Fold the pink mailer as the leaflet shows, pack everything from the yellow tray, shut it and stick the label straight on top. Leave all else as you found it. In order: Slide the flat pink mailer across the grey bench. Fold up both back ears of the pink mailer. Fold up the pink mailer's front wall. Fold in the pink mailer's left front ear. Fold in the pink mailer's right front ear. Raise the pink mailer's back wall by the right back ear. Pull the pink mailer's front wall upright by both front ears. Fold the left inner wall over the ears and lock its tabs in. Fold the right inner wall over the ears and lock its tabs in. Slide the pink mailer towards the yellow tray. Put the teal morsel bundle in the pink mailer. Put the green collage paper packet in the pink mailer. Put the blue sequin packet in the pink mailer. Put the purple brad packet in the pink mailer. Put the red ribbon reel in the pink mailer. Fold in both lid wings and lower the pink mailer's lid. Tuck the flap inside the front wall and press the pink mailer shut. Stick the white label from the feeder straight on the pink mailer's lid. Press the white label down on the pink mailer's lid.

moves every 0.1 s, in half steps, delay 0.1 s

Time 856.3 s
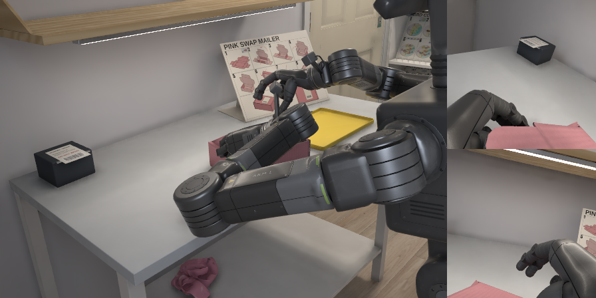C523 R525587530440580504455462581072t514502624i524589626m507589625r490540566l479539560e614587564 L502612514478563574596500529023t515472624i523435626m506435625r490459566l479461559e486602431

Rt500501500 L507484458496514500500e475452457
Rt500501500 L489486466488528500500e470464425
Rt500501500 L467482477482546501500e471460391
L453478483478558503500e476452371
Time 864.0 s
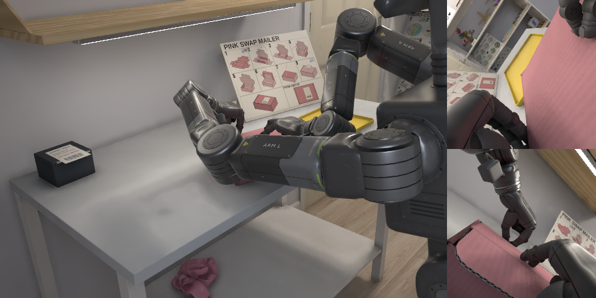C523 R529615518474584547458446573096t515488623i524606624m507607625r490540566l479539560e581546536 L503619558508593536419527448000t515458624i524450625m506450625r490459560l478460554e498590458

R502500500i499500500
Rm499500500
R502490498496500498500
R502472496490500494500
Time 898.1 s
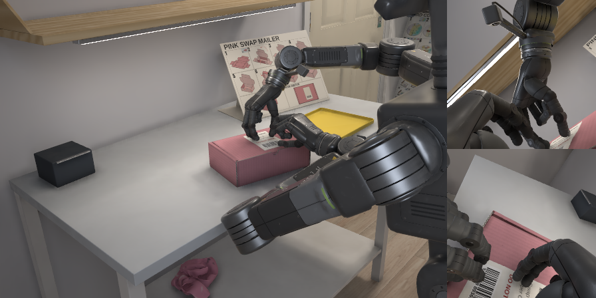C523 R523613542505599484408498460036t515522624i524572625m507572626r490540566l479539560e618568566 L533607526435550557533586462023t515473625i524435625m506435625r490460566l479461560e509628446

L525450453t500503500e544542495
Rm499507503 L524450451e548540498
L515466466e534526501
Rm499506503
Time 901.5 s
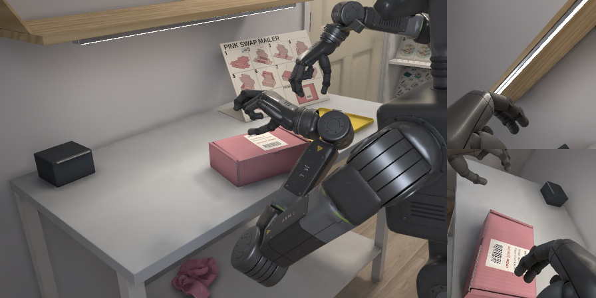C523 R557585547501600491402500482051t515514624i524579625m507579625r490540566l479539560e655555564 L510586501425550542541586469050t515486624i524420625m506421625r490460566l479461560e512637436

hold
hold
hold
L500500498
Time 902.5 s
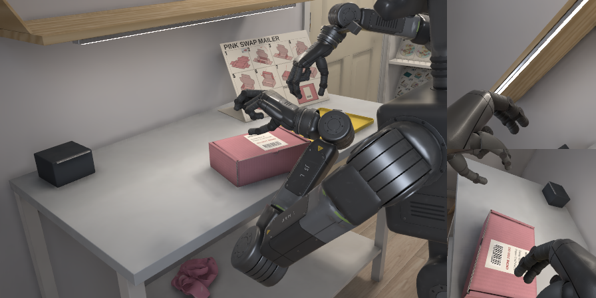C523 R552589547503599490403501478043t515518624i524576625m507576625r490540566l479539560e649556566 L510586501425550542540586470050t515486624i524420625m506421625r490460566l479461560e513637436

R416562499494482498500t500504500i500496500m500496500
R420560499494484498500i500498500m500498500r500500499
R424558498496484500500t500500501i500498500r500500499
R434554500496486500500t500502500i500498500m500499500
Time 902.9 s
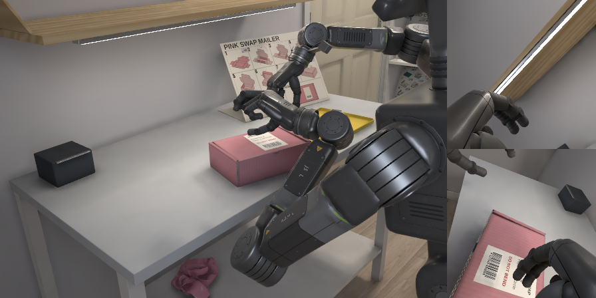C523 R535602548506599486406501466037t515521624i524573625m506572625r490540566l479539560e631562567 L510586501425550542541586470050t515486624i524420625m506421625r490460566l479461560e513637436

R444552498496488500500t501507499i500495499m500496499r500500498l500501498
R466542499498492500500t500501500i501500500m500499500r500500501l500501500e460518495
R486532498i500501500m500501500r500500501l500500501
R500524498
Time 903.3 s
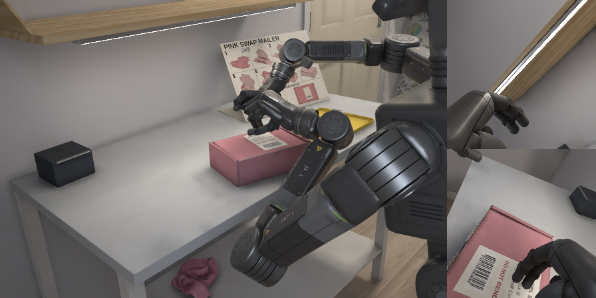C523 R527611548508599485408501460033t515523624i524571625m506571625r490540566l479539559e622566566 L510586501425550542541586470050t515486624i524420625m506421625r490460566l479461560e513637436

R502524496
R502514500
R502510502
R500508506m500501502
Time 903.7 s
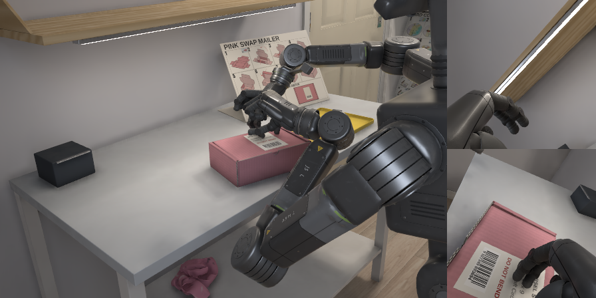C523 R527613547506599485408500460035t515522625i524571625m507571624r490540566l479539560e622567567 L510586500425550542541586470050t515486624i524420625m506421625r490460566l479461560e513637435

R496508512
R495508518m499502503
R493508518
R495508516m498504503
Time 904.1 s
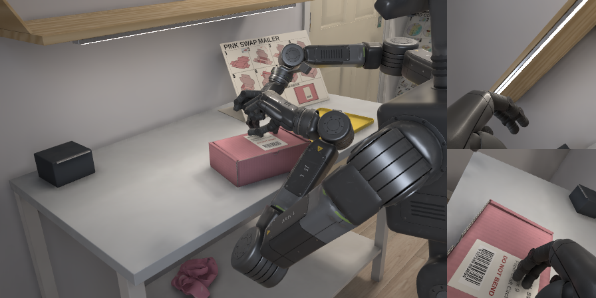C523 R526613550506599484408499460034t515522625i524571625m507569624r490540566l479539560e621568566 L510586500425550542541586470050t515486624i524420625m506421625r490460566l479461560e513637435

R495504516m498505503
R498488514m498506503
R502470508t500498500i500502500m499509503
R520450501502506498500t500492499i500508500m499514501
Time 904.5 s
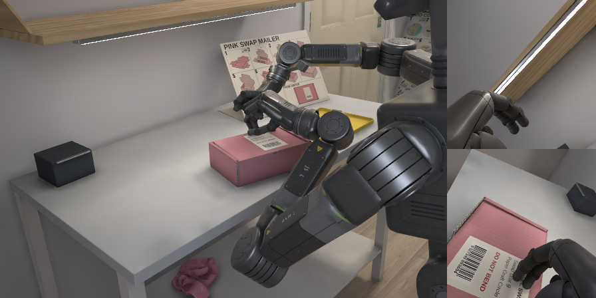C523 R525611553507599485408500460037t515522625i524572625m505574627r490540566l479539560e620568566 L510586501425551542541586469050t515486624i524420625m506421625r490460566l479461560e513637435

R542438499504510500500t500493500m501507499e546466505
R566434500506514502500m501502498e572462506
R580436501506516502500t500498500m501498499e588466503
R586434503506518502500e592470499
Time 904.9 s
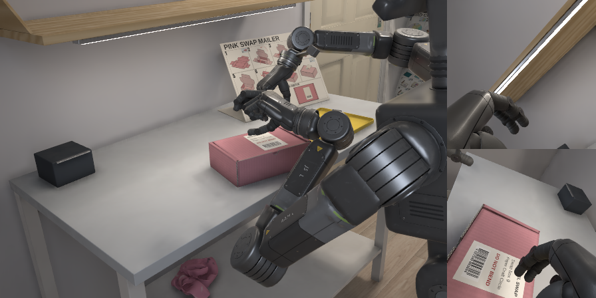C523 R536599553505599488405500468051t515515625i524579625m506580625r490540566l479539560e633560567 L510586501425550542540586470050t515486624i524420625m506421625r490460566l479461560e513637436

R586436503506518502500e590478495
R586436505506516502500e588482487
R580440503506516500500e578486488
R552460500504510500500e546490491
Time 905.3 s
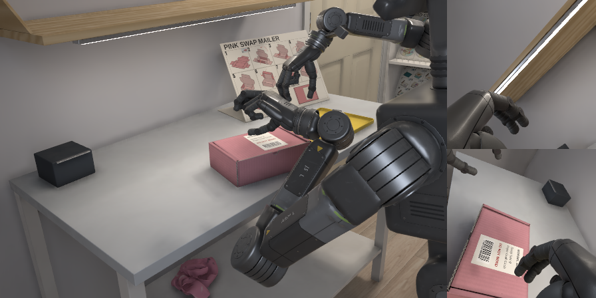C523 R553587555502600491402500480051t515514624i524579625m506580626r490540566l479539560e651557566 L510586501425550542540586470050t515486624i524420625m506421625r490460566l479461560e513637436

R522482497e520496495
hold
hold
R498498498
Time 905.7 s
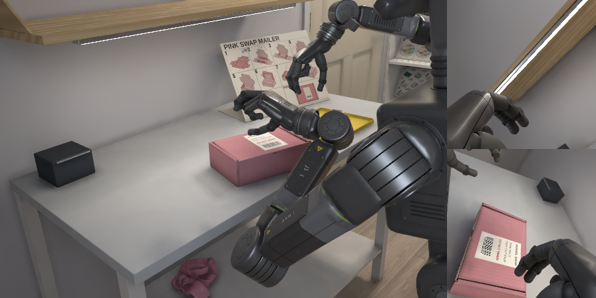C523 R556585555502600492402500482051t515514624i524579625m506580626r490540566l479539560e654556565 L510586501425550542541586469050t515486624i524420625m506421625r490460566l479461560e513637435

hold
hold
hold
R498496496
hold
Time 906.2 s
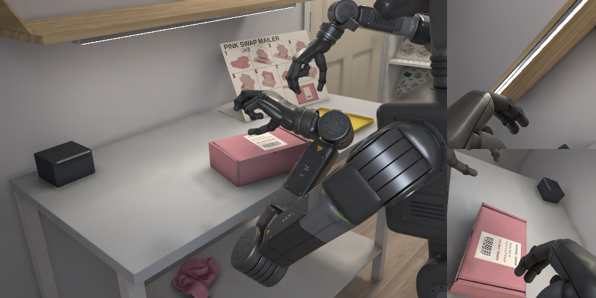C523 R556585555502600492402500482051t515514624i524579625m506580626r490540566l479539560e653556565 L510586501425550542541586470050t515486624i524420625m506421625r490460566l479461560e513637436

hold
hold
hold
hold
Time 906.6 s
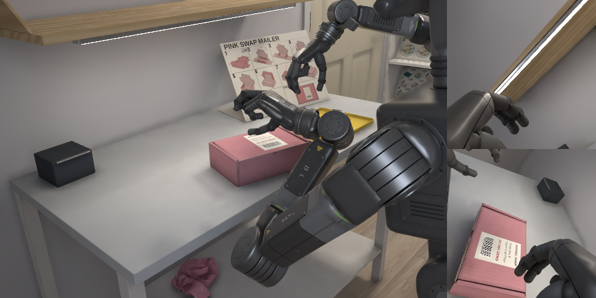C523 R556584555502600492402500482051t515514624i524579625m506580626r490540566l479539560e653556565 L510586501425550542541586470050t515486624i524420625m506421625r490460566l479461560e513637436

hold
hold
hold
hold
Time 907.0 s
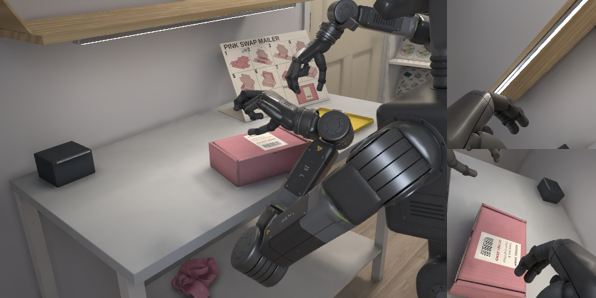C523 R556584555502600492402500482051t515514624i524579625m506580626r490540566l479539560e653556565 L510586501425550542541586470050t515486624i524420625m506421625r490460566l479461560e513637436

done
